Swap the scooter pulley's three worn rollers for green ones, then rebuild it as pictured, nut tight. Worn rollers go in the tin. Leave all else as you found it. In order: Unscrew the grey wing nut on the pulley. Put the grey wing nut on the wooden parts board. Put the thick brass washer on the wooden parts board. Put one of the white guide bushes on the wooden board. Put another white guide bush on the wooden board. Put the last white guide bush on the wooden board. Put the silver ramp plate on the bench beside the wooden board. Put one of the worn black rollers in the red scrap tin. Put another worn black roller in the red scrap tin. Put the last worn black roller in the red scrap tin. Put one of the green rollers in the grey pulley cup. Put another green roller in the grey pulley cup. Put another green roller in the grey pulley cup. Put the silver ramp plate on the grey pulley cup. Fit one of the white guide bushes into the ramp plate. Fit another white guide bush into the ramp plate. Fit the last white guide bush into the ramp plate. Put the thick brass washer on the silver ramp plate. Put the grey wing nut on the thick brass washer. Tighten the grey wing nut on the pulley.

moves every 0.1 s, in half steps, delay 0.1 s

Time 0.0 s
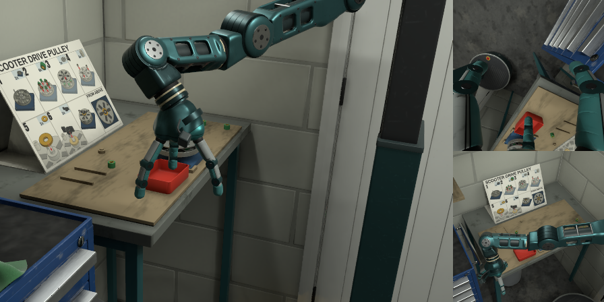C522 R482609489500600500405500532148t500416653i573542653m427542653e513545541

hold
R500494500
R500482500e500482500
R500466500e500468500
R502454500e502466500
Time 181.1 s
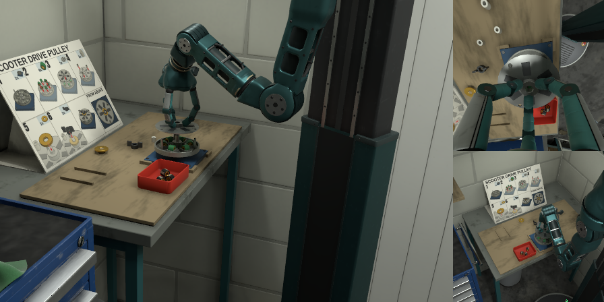C522 R472615597500600500557500418024t500480652i519511652m483510651e537585558

hold
R500498498500498500500
R502500499
R502506500
R502510500
R502514500
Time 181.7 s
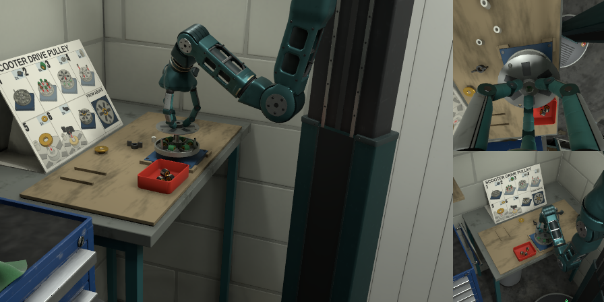C522 R473615596500600500558500418024t500480652i519511652m483510651e538585558

R500516500
R500518500
R500518500
R502518499
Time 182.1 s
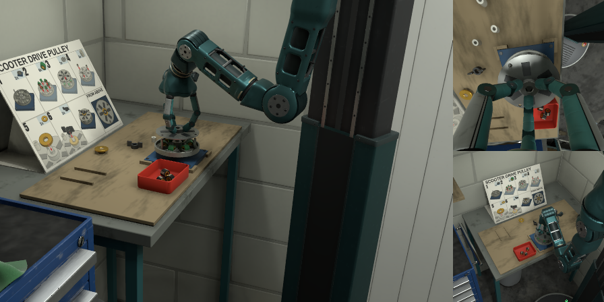C522 R473619596500600500558500419024t500480652i519511652m483510651e539585557

R502516499i481488489m517491490
R500516500
R500518500
Ri481488489m517491491
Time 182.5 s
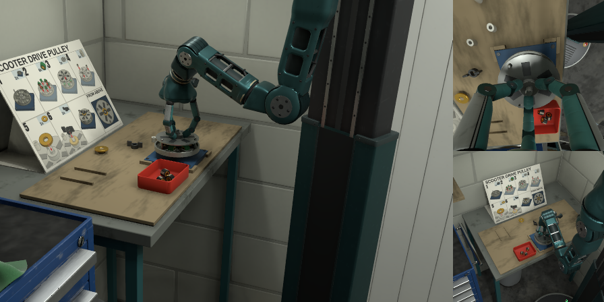C522 R473623596500600500558500419024t500480652i519511652m483510651e540586557

Ri481488489m517491491
Ri481488489m517491491
Ri481488489m517491491
R500500500t500510495i485491492m513493493
Rt500504499i495497498m505498498
Rt500499500i501500500m499500500
Rt500499500
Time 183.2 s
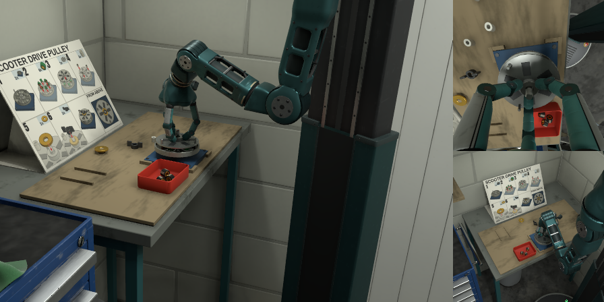C522 R473625596500600500558500418025t500480652i519511652m483510652e541586556

Rt500498500i501501500m499501500
Rt500498500i502501500m498501500
Rt500496500i504502500m495503500
Rt500495500i505503500m495503500
Ri503502500
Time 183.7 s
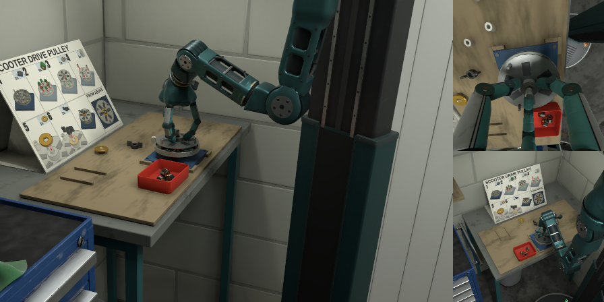C522 R473625596500600500558500418032t500476652i522513652m480512652e541586556

hold
hold
hold
R500486500
R500470500500496500500t500502500i498499500m501499500
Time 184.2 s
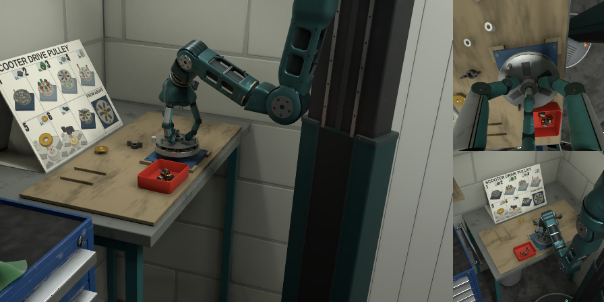C522 R473625596500600500558500418039t500472652i525514652m476514652e541586556

R499448506500484500500t500504500i497498500m503498500
R498438516500474500500
R492448539500474500500t500504500i497498500m503498500
R489472561500484500500i497498500m503498500
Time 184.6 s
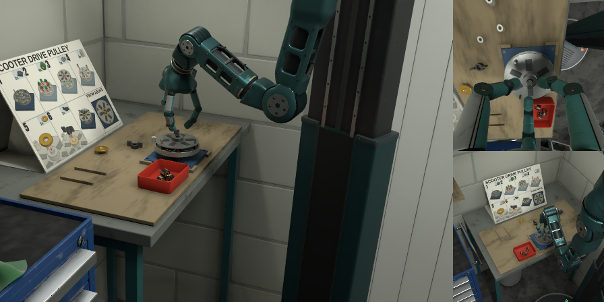C522 R472615598500600500566500425034t500476652i523513652m478513652e538585558

R484510579500508500500i497498500
R482542588500532500500t500505498i493496497m507496497
R483556582500548500500t500501500i499500500m501500500
R487558569502556500500t500502499i497498499m503498499
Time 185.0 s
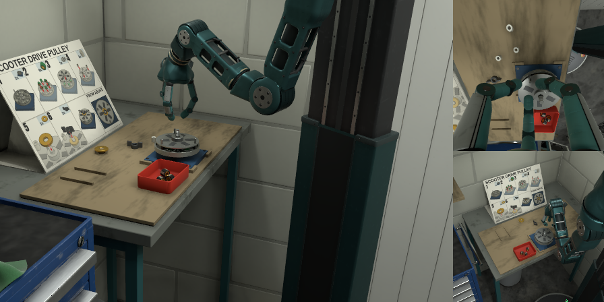C522 R469616614500600500563500423026t500479652i519511652m482510652e531583566

R489552553502560500500t500506498i492495497m508495497
R493544537502560500500t500499500i500500501m500500501
R495530521502550500500t500497502i503502502m496502502
R498518510502534500500
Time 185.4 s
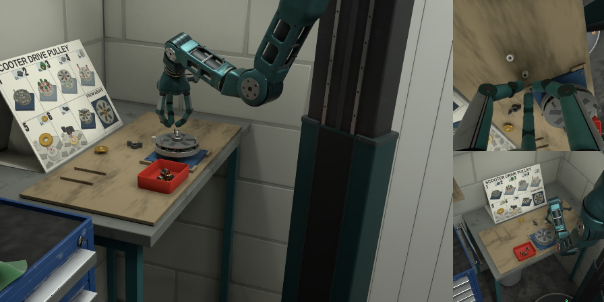C522 R467627626500600499525499403014t500483650i513508650m488507650e524580571

R499508504502518500500
hold
hold
hold
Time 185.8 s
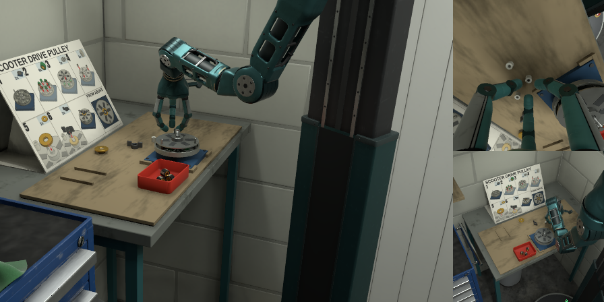C522 R466629627500600500509500400026t500479653i518510652m482510652e522579572

hold
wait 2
R500516500
R500530500
R502534499
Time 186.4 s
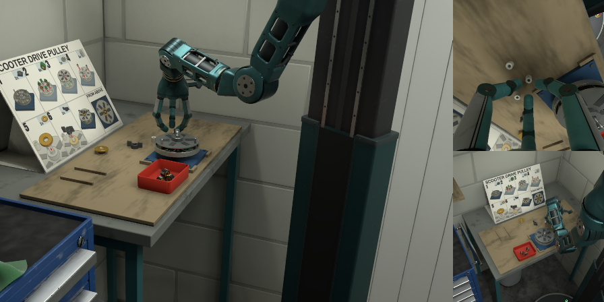C522 R466631627500600500509500400026t500479653i518511652m482511652e522579572

R500528498
R500522500
R500516500
R500510500
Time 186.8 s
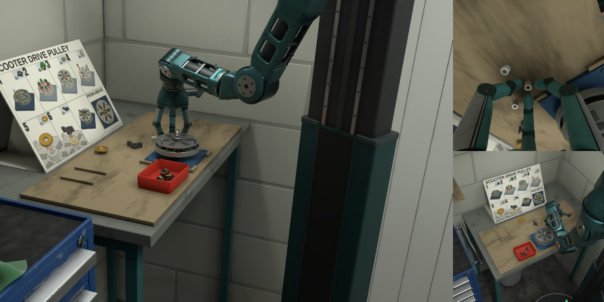C522 R466637627500600500509500400026t500479653i518511652m482511652e522579572

hold
hold
Rt500503500i498499500m502499500
Rt500509500i493496500m507496500
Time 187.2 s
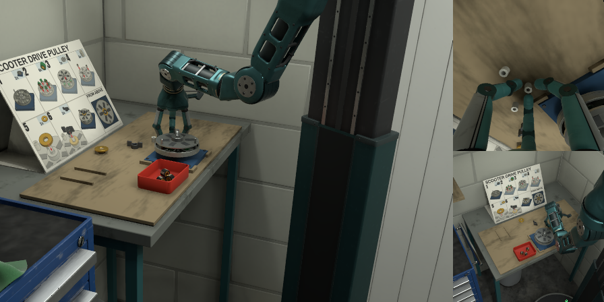C522 R466638627500600500509500400026t500479653i518511652m482511652e522579572

Rt500503499i498499499m502499499
Rt500505498i493496497m507496497
Rt500504500i497498500m503498500
Rt500503501m502499501
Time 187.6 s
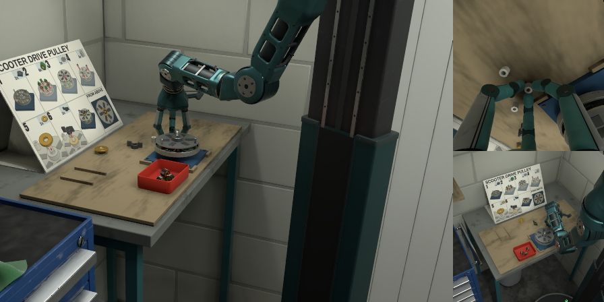C522 R466638627500600500509500400013t500485651i513507651m487507651e522579572

Rt500499501i501501501m499501501
Rt500502498i496498497m504498497
Rt500507496i491495494m510495494
Rt500509495i489494493m511494493
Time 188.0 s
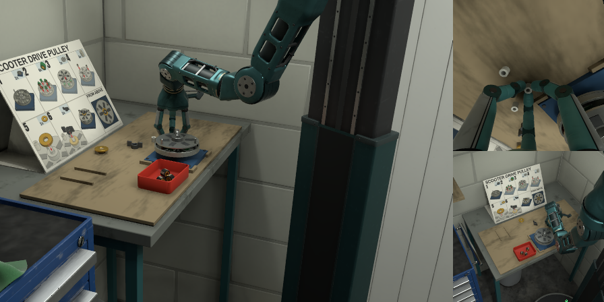C522 R466638627500600500509500400011t500486652i512507651m488507651e522579572

hold
R500498500t500509496i490494495m510494495
R500492500
R502482499
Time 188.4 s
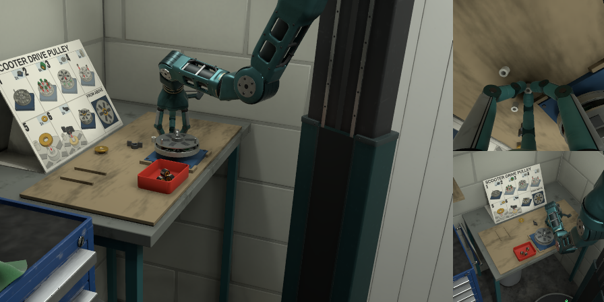C522 R466638627500600500509500400008t500487652i511506650m489506650e522579572

R507458489
R515436475
R527430449
R540434425
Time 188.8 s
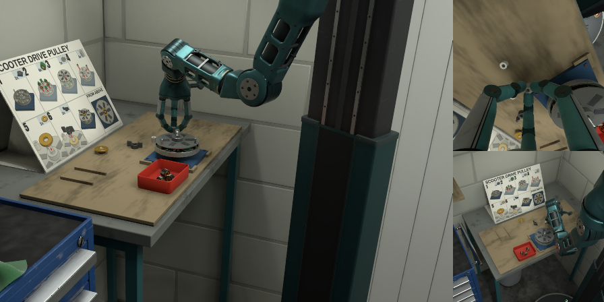C522 R469627624499600500509500400008t500487652i511506651m490506651e524580570

R548446409
R553458404
R552474408
R546488415
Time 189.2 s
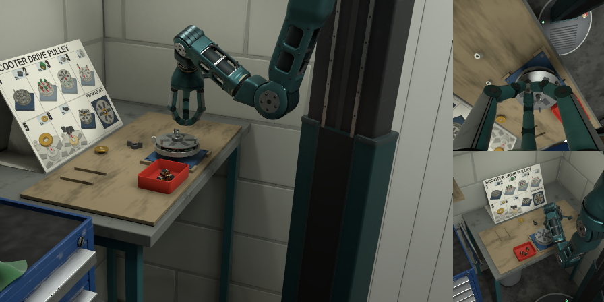C522 R479616604499600501509501400008t500487652i511506651m490506651e534584561

R532504438
R520514464
R508512484
hold
